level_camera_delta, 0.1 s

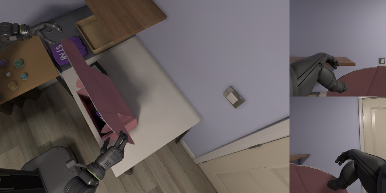R -104 678 143, 11 53 84, 85 -48 20, 51, tips 12 6 104, 20 69 105, 6 70 105, -8 34 55, -18 33 50. L -407 679 609, 80 54 -25, -54 48 -69, 50, tips 13 -7 105, 20 -70 105, 5 -70 106, -8 -34 55, -18 -33 50. Base. Camera 1169, 0 91 41, 100 0 0

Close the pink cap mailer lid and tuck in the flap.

R489514514500501500491t500506500i500495500m500495500r500500500l500500500 L511514491500501500493t500497500i500505500m500505500r500500500l500500500 B500500500
